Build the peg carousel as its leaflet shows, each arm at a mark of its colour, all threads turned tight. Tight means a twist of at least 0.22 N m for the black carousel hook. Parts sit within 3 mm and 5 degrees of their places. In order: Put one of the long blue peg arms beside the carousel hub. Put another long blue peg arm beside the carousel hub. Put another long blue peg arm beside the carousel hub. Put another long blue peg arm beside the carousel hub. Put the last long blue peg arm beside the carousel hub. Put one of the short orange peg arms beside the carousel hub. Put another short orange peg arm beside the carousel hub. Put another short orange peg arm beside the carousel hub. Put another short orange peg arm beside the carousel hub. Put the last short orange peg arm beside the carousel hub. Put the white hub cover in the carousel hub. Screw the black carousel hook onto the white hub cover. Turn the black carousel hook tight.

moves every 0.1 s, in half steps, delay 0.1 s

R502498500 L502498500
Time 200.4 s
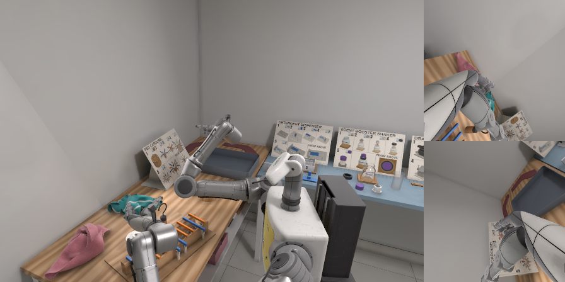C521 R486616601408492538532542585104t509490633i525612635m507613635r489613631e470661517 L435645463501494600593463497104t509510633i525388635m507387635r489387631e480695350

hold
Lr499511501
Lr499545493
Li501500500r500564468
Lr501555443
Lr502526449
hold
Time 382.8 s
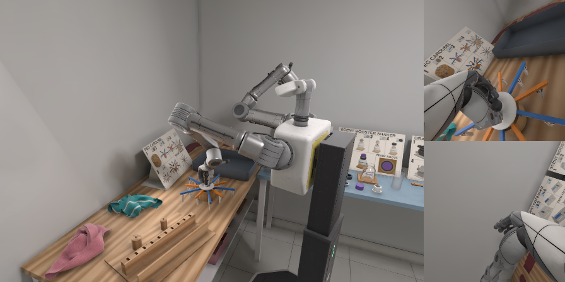C521 R606561699444492582573542554104t509490633i525612635m507613635r489613631e547606637 L493698592500600500548500413035t515474634i525423635m506423635r489426631e469582527

L502480498t498511500i500489500m500489500r500488500
L502474498r500491500
L502470498m500496500
L500466498r500497500
L500462498t500501500
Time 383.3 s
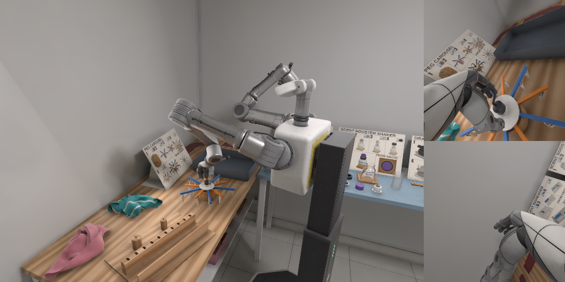C521 R606561699444492582573542554104t509490633i525612635m507613635r489613631e547606637 L493692592500600500548500413059t513486634i525412635m506411636r489412632e470577525

L502450498e517452491
L502430498e525434486
L503418490e528426472
L507416478e527426458
L511426453e524436442
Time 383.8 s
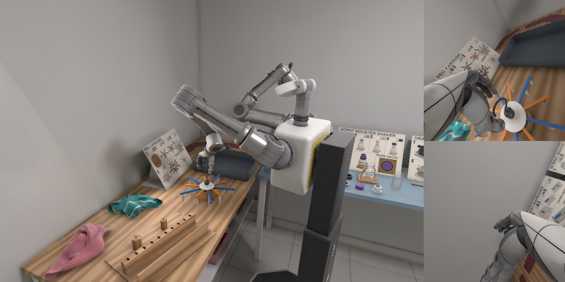C521 R606562699444492582573542554104t509490633i525612635m507613635r489613631e547606637 L493675591500600500548500413059t512487634i525411635m506411635r489411632e475562520

L517440423e515448423
L520452409e510460413
L520460409e512468413
L519468423
L515478447
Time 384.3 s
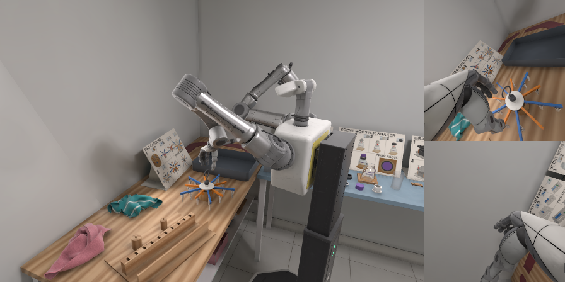C521 R606561699444492582573542554104t509490633i525612635m507613635r489613631e547606637 L498661571500600501548501413059t512487634i525411635m506411635r489411632e479548498

L508488471
L503496490
hold
hold
L504498498
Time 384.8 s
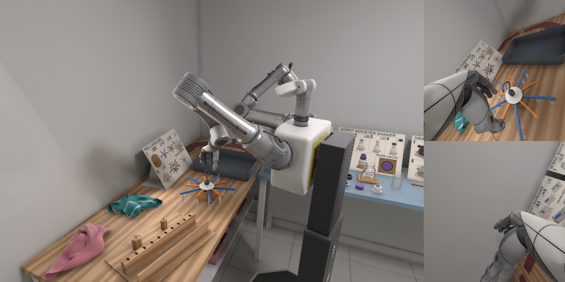C521 R606561699444492582573542554104t509490633i525612635m507613635r489613631e547606637 L499658565500600500548500413059t512487634i525411635m506411635r489411632e481546490

hold
hold
hold
hold
hold
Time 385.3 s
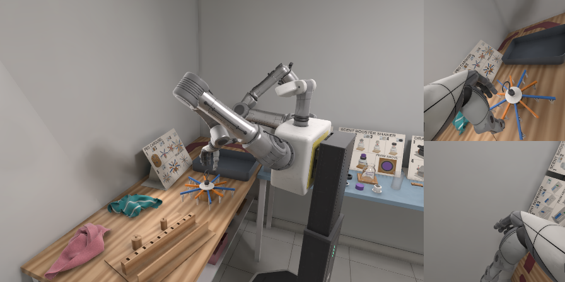C521 R606561699444492582573542554104t509490633i525612635m507613635r489613631e547606637 L499658565500600500548500413059t512487634i525411635m506411635r489411632e481546490

L502500498
hold
hold
hold
hold
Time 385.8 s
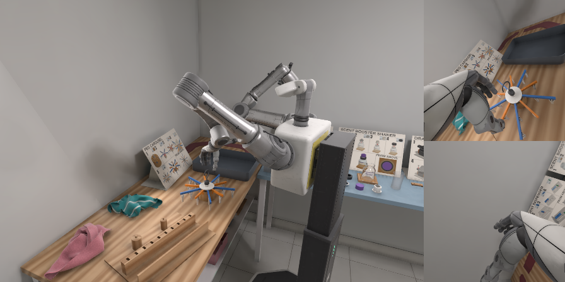C521 R606561699444492582573542554104t509490633i525612635m507613635r489613631e547606637 L499658565500600500548500413059t512487634i525411635m506411635r489411632e481546490

done
